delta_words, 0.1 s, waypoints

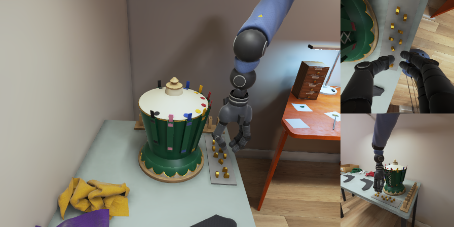R 229 521 643, 1 100 0, 99 -1 16, 13, tips 0 -18 176, 15 17 178, -15 17 178. Base. Camera 619, 1 52 85, 100 -3 0

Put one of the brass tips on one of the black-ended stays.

R left 14 down 30 near 8 cw 1 tipleft 1 close 1t500500500i500500500m500500500 B500500500
